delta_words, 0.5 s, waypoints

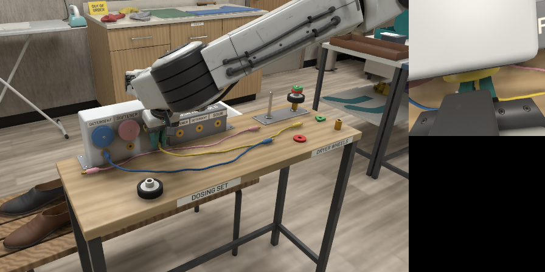R -135 494 891, -18 94 29, 86 0 52, 14. Camera 1342, 0 47 88, 100 -1 0

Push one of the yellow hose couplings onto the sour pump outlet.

R left 10 up 2 away 18 tipaway 2 tipleft 1 close 14
